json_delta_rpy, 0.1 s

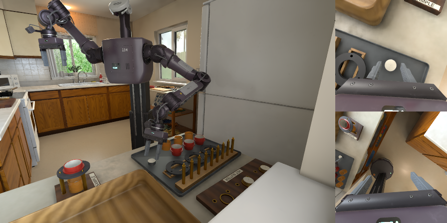R 374 -238 476, 0 0 -100, 0 -100 0, 110. L 408 290 48, 35 -11 -93, -30 -95 0, 54. Base. Camera 1059 557 452, -93 -27 -26, -27 96 -1

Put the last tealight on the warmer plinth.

{"left": {"position": {"x": 0.0, "y": -0.5, "z": -6.7}}}
